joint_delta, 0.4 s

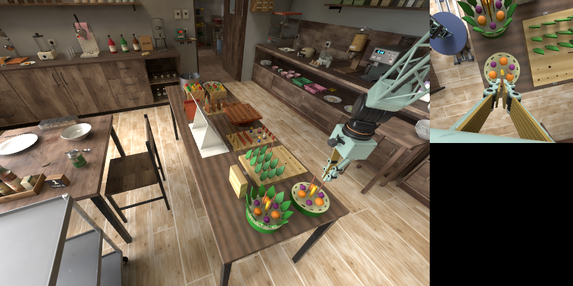R joints -12 37 108 0 35 -113, 750 153 175, 0 0 -100, 82 57 0, 5. Torso joints 153. Base. Camera 48 260 788, 62 45 -64, 59 -80 0

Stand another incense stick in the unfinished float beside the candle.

R499503499498500502501 B500500500
